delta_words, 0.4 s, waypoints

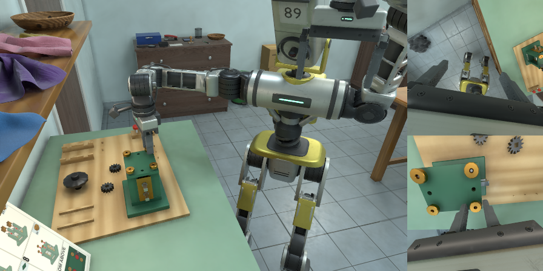R -178 494 756, 0 100 0, -44 0 90, 32. L 247 181 522, 0 100 0, -91 0 40, 110. Base. Camera 1486, 0 51 86, 100 0 0

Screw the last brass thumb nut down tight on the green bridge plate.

R away 1 ccw 29 close 29 L right 0 B500500500
